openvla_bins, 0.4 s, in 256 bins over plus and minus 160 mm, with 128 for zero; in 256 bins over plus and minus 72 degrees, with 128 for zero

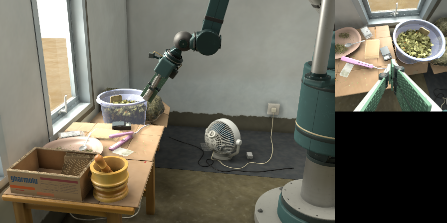R -92 -71 1567, -52 74 42, 28 -32 90, 0. Camera 642, 0 -94 -35

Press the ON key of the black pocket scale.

128 128 129 129 127 128 0
